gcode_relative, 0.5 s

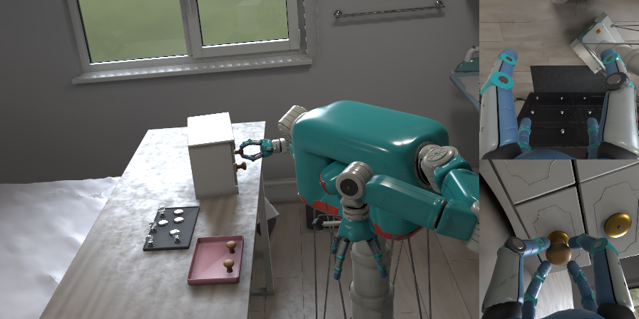R -124 -772 83, 82 -58 0, -51 -72 47, 37, tips 0 -25 123, 25 0 123, 0 25 122, -25 0 123. L 378 254 253, 0 1 -100, 0 -100 -1, 126, tips 0 73 123, 73 0 123, 0 -73 123, -73 0 123. Base. Camera 1277 1009 1065, -56 -72 -41, -76 65 -11

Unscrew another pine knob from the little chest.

T1 G91 G1 X0.0 Y0.3 Z-0.2 A55.9 B-30.3 C-16.6 S43.0
T1 M100 (thumb) 0.0 -3.0 0.5
T1 M100 (index) 0.9 0.0 0.0
T1 M100 (middle) 0.0 2.5 0.6
T1 M100 (ring) -3.2 0.0 1.0
